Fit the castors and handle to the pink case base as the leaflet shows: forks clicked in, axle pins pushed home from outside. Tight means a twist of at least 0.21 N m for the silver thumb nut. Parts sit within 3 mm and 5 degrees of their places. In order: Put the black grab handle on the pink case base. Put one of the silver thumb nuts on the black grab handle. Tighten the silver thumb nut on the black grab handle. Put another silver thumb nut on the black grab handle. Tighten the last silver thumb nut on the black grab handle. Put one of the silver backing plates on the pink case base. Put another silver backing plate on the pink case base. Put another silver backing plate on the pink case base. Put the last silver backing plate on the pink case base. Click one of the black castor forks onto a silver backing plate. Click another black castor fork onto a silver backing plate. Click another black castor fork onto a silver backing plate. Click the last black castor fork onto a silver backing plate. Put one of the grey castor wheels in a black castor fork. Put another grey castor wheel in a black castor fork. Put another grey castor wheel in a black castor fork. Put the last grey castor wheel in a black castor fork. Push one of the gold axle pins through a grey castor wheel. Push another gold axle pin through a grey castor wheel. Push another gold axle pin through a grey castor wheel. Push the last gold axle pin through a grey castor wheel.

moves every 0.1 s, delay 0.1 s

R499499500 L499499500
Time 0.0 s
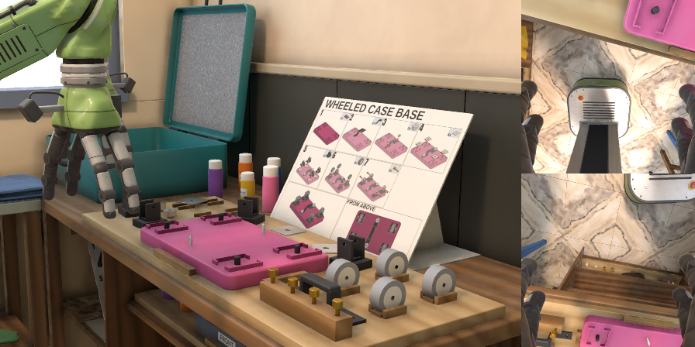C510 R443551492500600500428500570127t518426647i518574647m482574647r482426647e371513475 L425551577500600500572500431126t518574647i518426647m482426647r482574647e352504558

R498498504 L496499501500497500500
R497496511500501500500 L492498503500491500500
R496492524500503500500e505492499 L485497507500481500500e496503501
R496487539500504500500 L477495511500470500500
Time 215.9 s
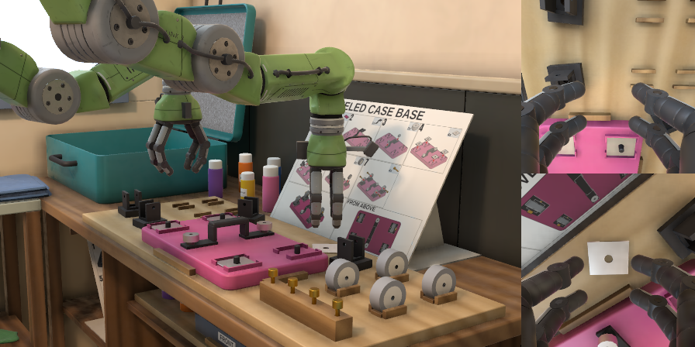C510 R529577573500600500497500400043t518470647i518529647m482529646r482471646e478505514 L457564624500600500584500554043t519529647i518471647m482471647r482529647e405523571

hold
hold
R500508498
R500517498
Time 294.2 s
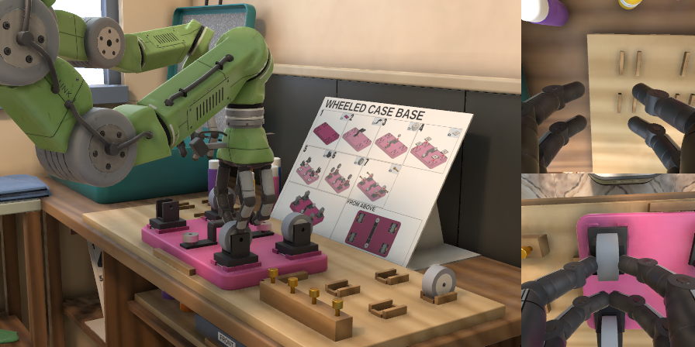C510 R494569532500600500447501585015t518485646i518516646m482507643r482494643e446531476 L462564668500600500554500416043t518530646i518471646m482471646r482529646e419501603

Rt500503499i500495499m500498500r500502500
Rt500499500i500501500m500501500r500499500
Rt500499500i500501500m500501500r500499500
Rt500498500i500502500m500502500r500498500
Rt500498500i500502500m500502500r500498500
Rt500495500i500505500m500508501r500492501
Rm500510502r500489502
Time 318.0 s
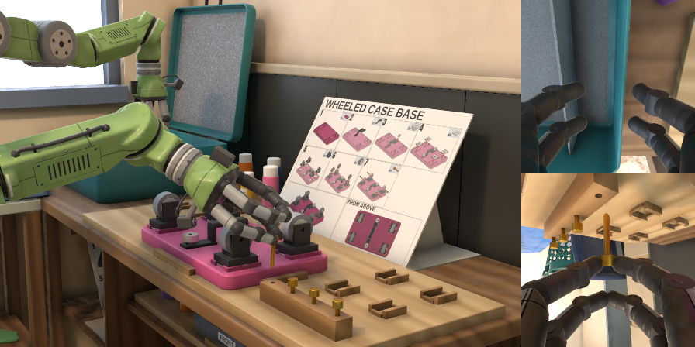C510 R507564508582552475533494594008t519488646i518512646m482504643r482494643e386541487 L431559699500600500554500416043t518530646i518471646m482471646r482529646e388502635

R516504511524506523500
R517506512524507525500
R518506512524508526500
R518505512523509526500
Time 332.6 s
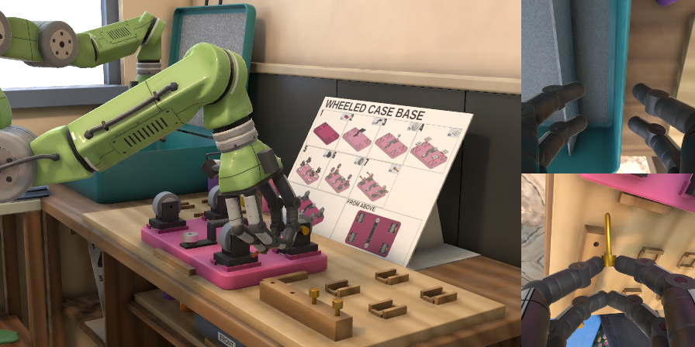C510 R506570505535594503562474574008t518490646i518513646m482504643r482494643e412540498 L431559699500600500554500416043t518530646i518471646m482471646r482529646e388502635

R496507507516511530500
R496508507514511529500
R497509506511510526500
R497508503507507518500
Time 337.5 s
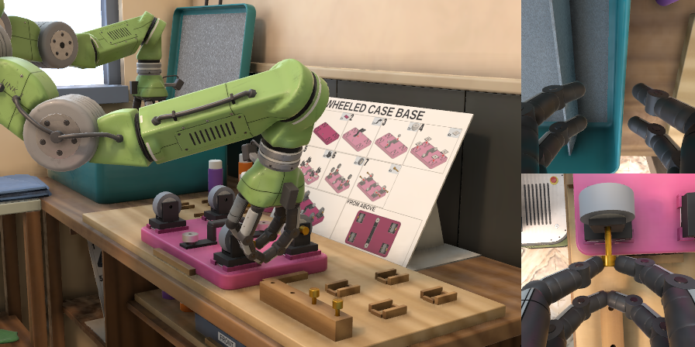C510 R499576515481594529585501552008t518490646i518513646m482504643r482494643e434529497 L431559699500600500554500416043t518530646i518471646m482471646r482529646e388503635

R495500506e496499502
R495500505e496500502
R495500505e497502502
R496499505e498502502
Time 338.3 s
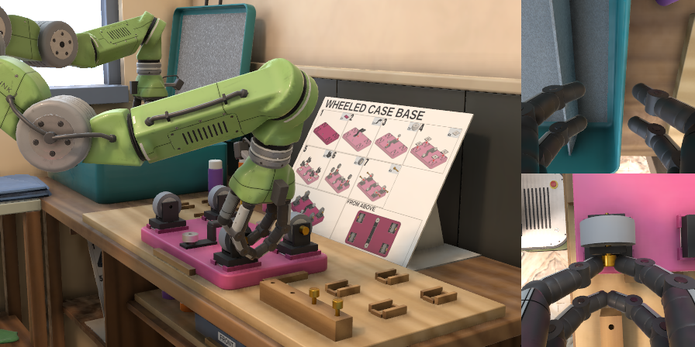C510 R496575520482594530585500552008t518490646i518513646m482504643r482494643e431530498 L431559699500600500554500416043t518530646i518471646m482471646r482529646e388502635

hold
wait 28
Rt500509496i500486494m500492496r500509496
Rt500501500i500499500m500499500r500501500
Rt500499500i500501500m500501500r500499500
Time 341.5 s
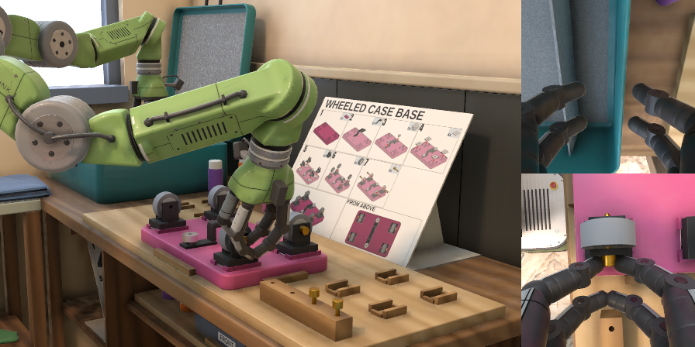C510 R496576520482594530585500552008t518489646i518513646m482504643r482493643e431530498 L431559699500600500554500416043t518530646i518471646m482471646r482529646e388502635

Rt500499500i500501500m500501500r500499500
Rt500498499i500501499m500502499r500498499
Rt500498500i500502500m500502500r500498500
Rt500493500i500506500m500509501r500493501
Rm500510502r500492502
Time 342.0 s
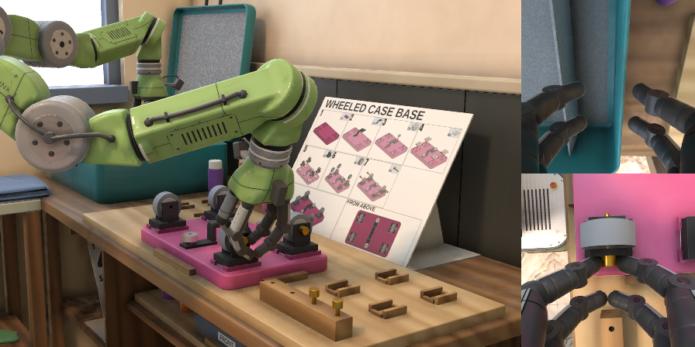C510 R496576520482594530585500552014t518486646i518516646m482507643r482491644e431530498 L431559699500600500554500416043t518530646i518471646m482471646r482529646e388502635

Ri500502500m500509502r500492502
Rm500506502r500494502
R499498499500500499500
R499494499499500499500m500502501
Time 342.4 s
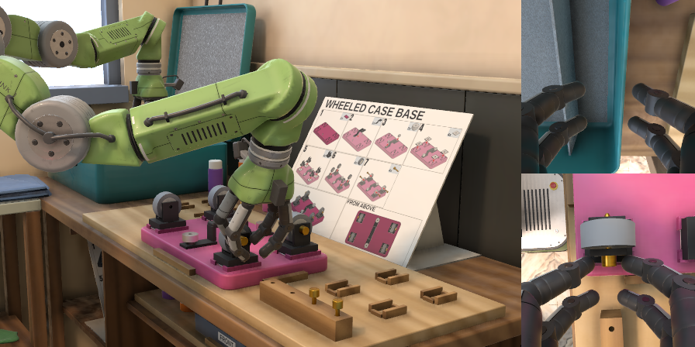C510 R496575520482594530585500552024t518480646i518520646m482517646r482482646e431530498 L431559699500600500554500416043t518530646i518471646m482471646r482529646e388502635

R501491496497499495500
R504491491494497489500m500501500
R506494485489495483500
R508498481485493478500m500501500
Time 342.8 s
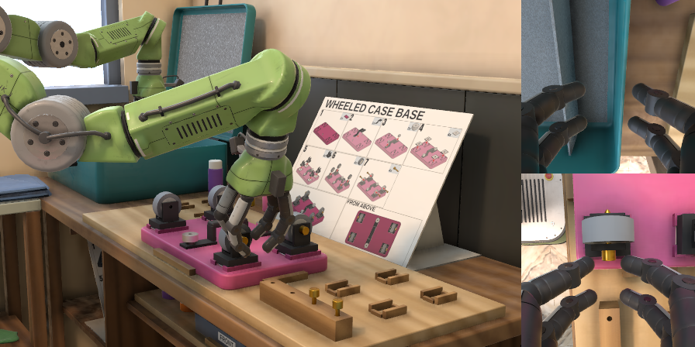C510 R497573519489596526584496554024t518480646i518520646m482519646r482481647e428530498 L431559699500600500554500416043t518530646i518471646m482471646r482529646e388502635

R510502479482492475500
R511503478480491474500
R511504477479491474500
R511504477478492474500
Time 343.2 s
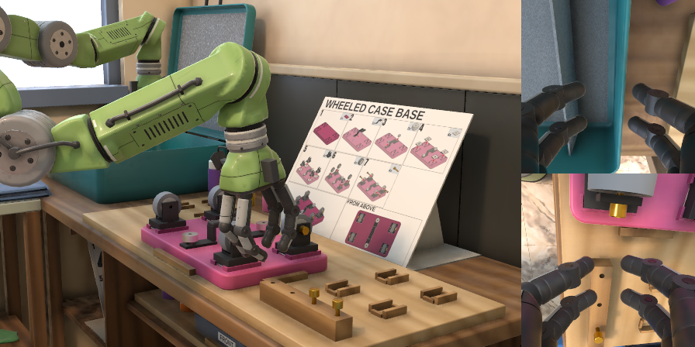C510 R502573510520598503574483565024t518480646i518520646m482520646r482481647e416536498 L431559699500600500554500416043t518530646i518471646m482471646r482529646e388502635

R512504477478493475500
R512505477477493475500
R512506477476493476500
R511506477475494477500
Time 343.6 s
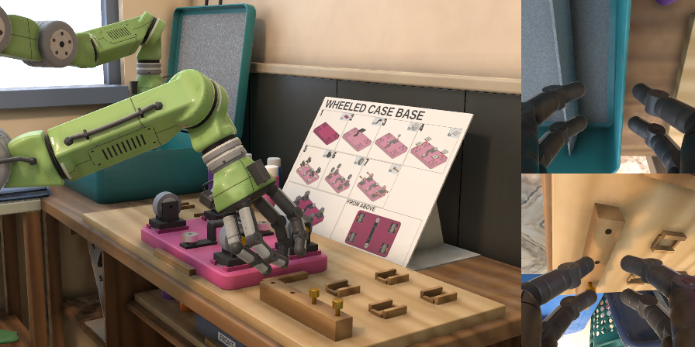C510 R508574500553582479560481578024t518480646i518520646m482520646r482481647e401540496 L431559699500600500554500416043t518530646i518471646m482471646r482529646e388502635

R511505477475495477500
R511506478475496478500
R509506482479496482500
R507504488485497487500
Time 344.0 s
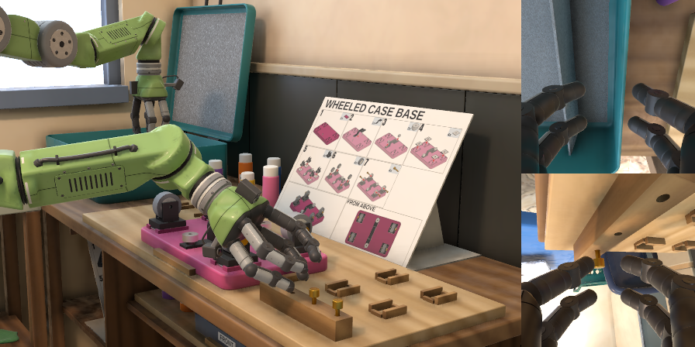C510 R514576490577550460550493587024t518480646i518520646m482520646r482481647e392541493 L431559699500600500554500416043t518530646i518471646m482471646r482529646e388502635

R504503493491499493500
R501502497496500497500
hold
hold
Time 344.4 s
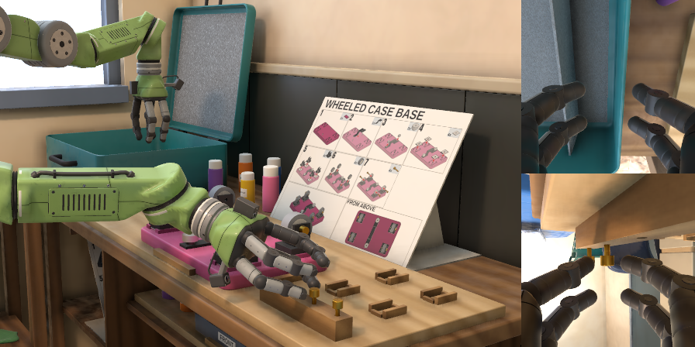C510 R516576487583534456547500588024t518480646i518520646m482520646r482481647e391542493 L431559699500600500554500416043t518530646i518471646m482471646r482529646e388502635

R501499497
R504499495
R505499495500500499500
R504500496
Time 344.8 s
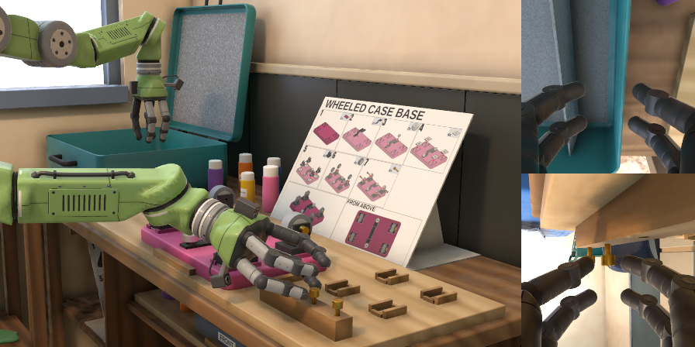C510 R517576487583534456547500588024t518480646i518520646m482520646r482481647e392542493 L431559699500600500554500416043t518530646i518471646m482471646r482529646e388502635

hold
hold
R499499499
hold
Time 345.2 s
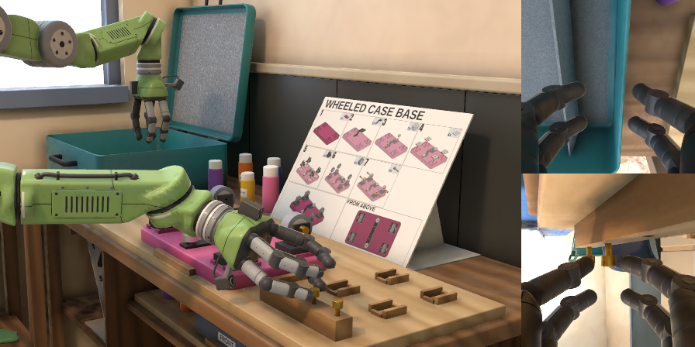C510 R518576486583534456547500588024t518480646i518520646m482520646r482481647e392542494 L431559699500600500554500416043t518530646i518471646m482471646r482529646e388502635

Rt500502500i500498500m500498500r500503500
Rt500508500i500496500m500492500r500505500
Rt500504500i500496500m500496500
Rt500504500i500496500m500495500r500505500
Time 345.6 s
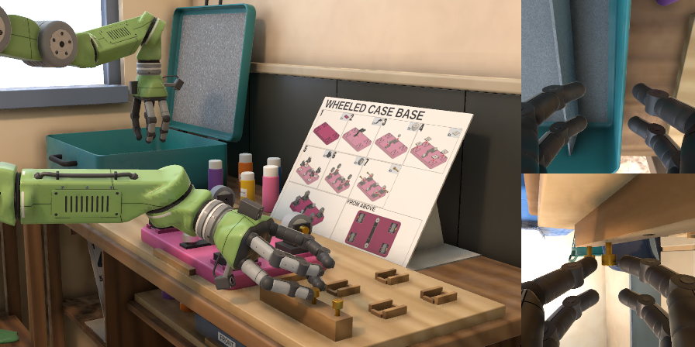C510 R518576486583534456547500588019t518483646i518518646m482518646r482483647e392542494 L431559699500600500554500416043t518530646i518471646m482471646r482529646e388502635

Rt500504500i500496500m500495500r500505500
Ri500496500
Rt501500500i500499500m500499500r500501500
Rt500506496i500488495m500491495r500510495
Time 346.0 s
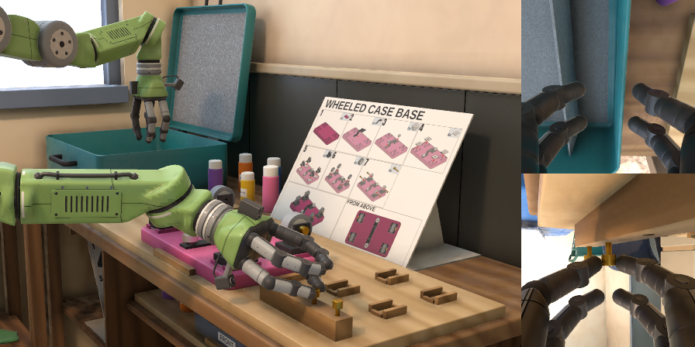C510 R518576486583534456547500588012t518487647i518515647m482511647r482489647e392542494 L431559699500600500554500416043t518530646i518471646m482471646r482529646e388502635

Rt500514493i500478490m500481490r500520490
Rt500518491i500474486m500477487r500524487
Rt500518491i500474486m500480489
R499496499t500519491i500473486m500479489r500521488
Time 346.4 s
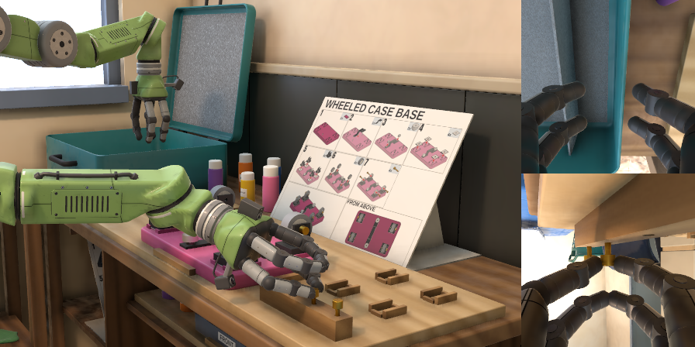C510 R518576486583534456547500588008t519488646i518512645m482506643r482495643e392542494 L431559699500600500554500416043t518530646i518471646m482471646r482529646e388502635

R499491499i500474487
R500483499
R500477500
R499473501500500501500
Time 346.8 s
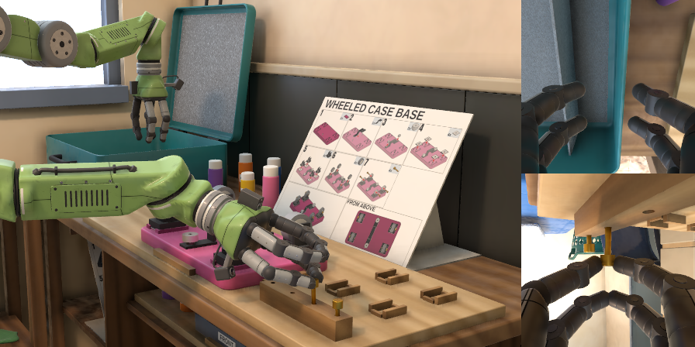C510 R518573486583534456547500588008t519488646i518512645m482505644r482495643e392542493 L431559699500600500554500416043t518530646i518471646m482471646r482529646e388502635

R498471503499499502500
R495468511495498505500
R492466521491496509500
R488473534487493515500
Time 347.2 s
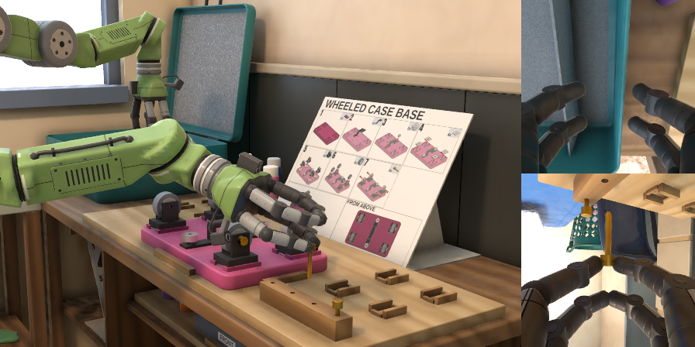C510 R517559489582536456545507589008t519488646i518512645m482505644r482495643e391541493 L431559699500600500554500416043t518530646i518471646m482471646r482529646e388502635

R484483545483491520500
R481495554479488525500
R480501559478485527500
R479504562478483528500
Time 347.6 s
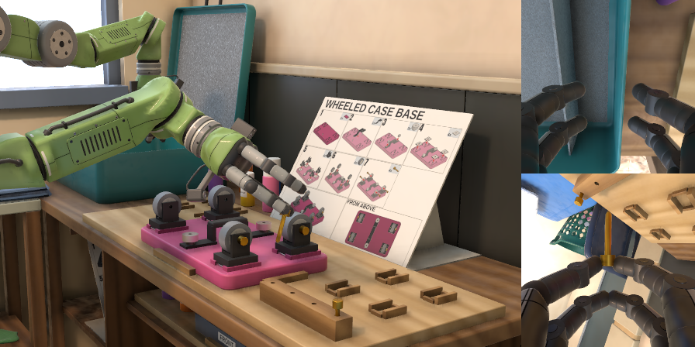C510 R509554508576548457525540588008t519488646i518512645m482505644r482495643e398539492 L431559699500600500554500416043t518530646i518471646m482471646r482529646e388502635

R478505562479482528500
R478505562480481528500
R478504562481479527500
R478504562482478527500
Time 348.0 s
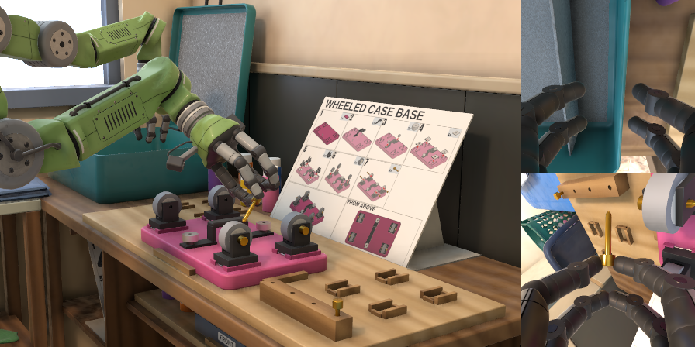C510 R500556534566562458482567572008t519488646i518512645m482505644r482495643e409537501 L431559699500600500554500416043t518530646i518471646m482471646r482529646e388502635

R478504562483477527500
R479504562484476527500
R479504562486475527500
R478505562487474527500
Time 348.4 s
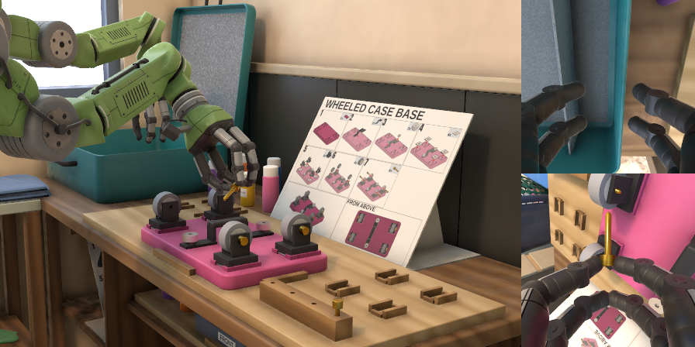C510 R490559560554574461438567541008t519488646i518512645m482505644r482495643e417530517 L431559699500600500554500416043t518530646i518471646m482471646r482529646e388502635

R478504561488473526500
R478504561490472525500
R478504561491471525500
R478504561492470525500t500520490i501475487
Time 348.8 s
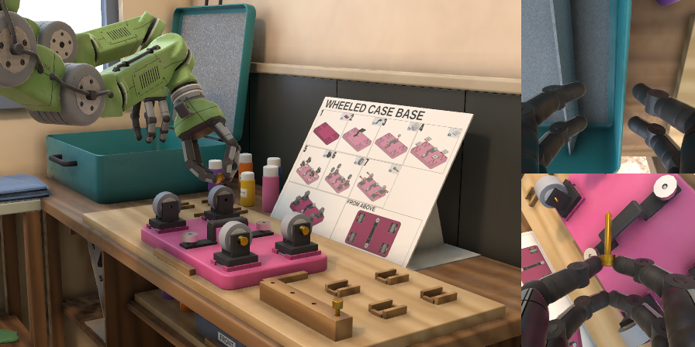C510 R481561586539585464410543501008t519488646i518512645m482505644r482495643e423520536 L431559699500600500554500416043t518530646i518471646m482471646r482529646e388502635

R479504561494470525500e514464549
R480507557496471523500e512464546
R483511550498473520500
R487521535500481514500
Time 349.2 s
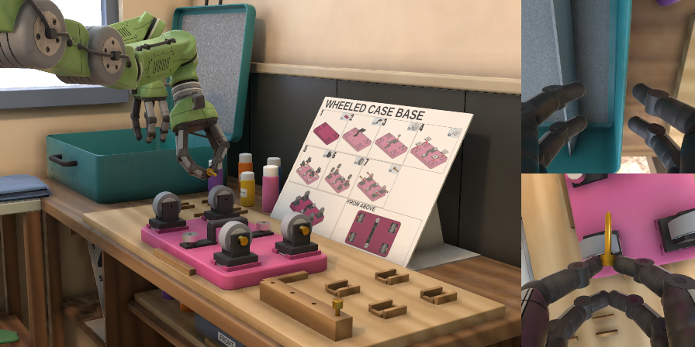C510 R472564610524592467409509460008t519489646i518512645m482505644r482495643e428506556 L431559700500600500554500416043t518530646i518471646m482471646r482529646e388503635

R492527520501489508500
R496526506
R499517500i501475487
R500509498i501475487r500520488
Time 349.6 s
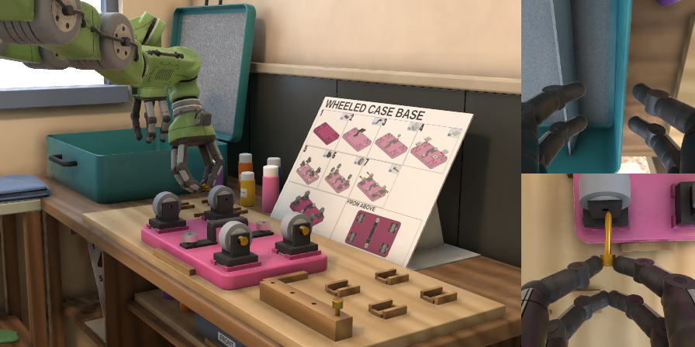C510 R468574618518593469415499447008t519489646i518512645m482505644r482495643e430500566 L431559700500600500554500416043t518530646i518471646m482471646r482529646e388503635

Ri501475487
Ri501475487
Ri501475488
Ri501475488
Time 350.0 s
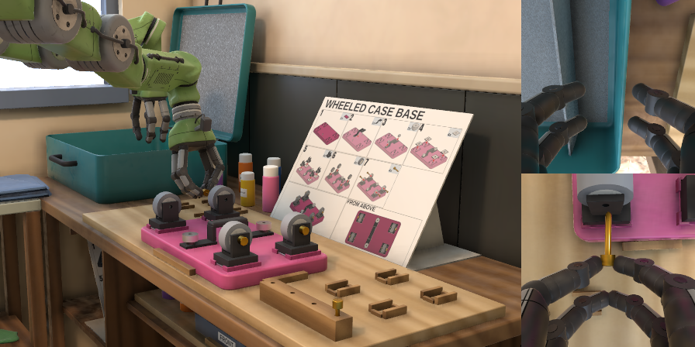C510 R468576618519594470415500447008t519489646i518512645m482505644r482495643e430501566 L431559699500600500554500416043t518530646i518471646m482471646r482529646e388503635

Ri501475488
R500498497t499519490i501475487
R500498496i501475488m500480489r500520489
Ri501475488
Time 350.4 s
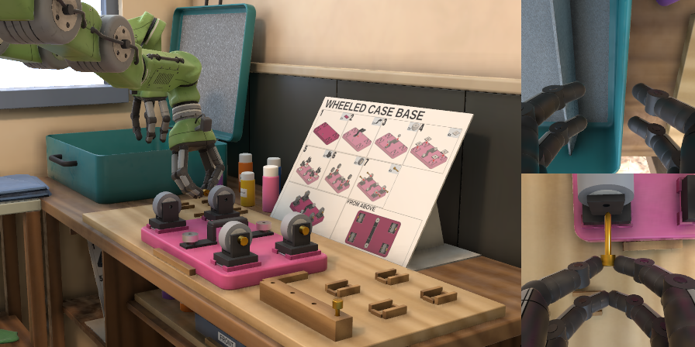C510 R469576618519594470415500447008t518489646i518512646m482505644r482495643e430501565 L431559699500600500554500416043t518530646i518471646m482471646r482529646e388503635

R499498497i501475488
Rt501518491i501475488m500481489
Ri501475488
Ri501476488
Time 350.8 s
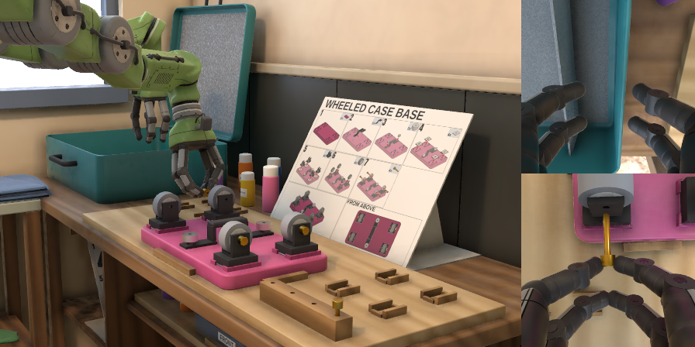C510 R469576618519594470415500447008t518489646i518512646m482505644r482495644e430501565 L431559699500600500554500416043t518530646i518471646m482471646r482529646e388503635

R499499498500501500500
R500499498
R501499497
R501498495
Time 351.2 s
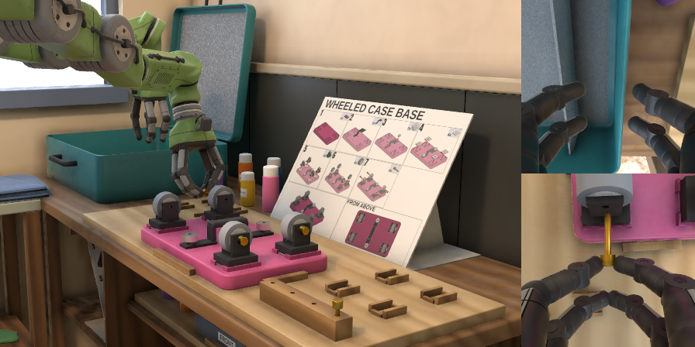C510 R469576618518594470415500448008t518489646i518512646m482505644r482495644e431501566 L431559699500600500554500416043t518530646i518471646m482471646r482529646e388503635

R501499494
R501499495
R501499495
R500498496
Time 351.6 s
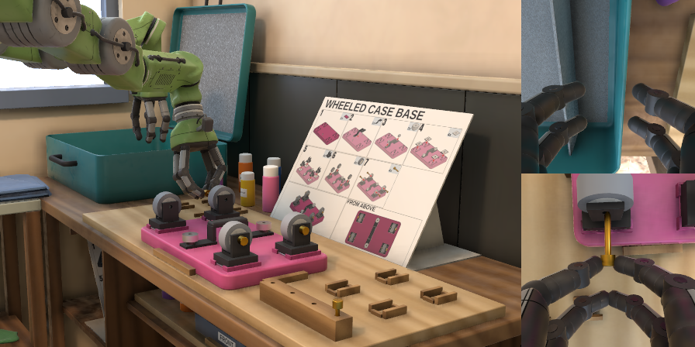C510 R470576617518594470415500448008t518489646i518512646m482505644r482495644e431502564 L431559699500600500554500416043t518530646i518471646m482471646r482529646e388503635

hold
hold
hold
hold
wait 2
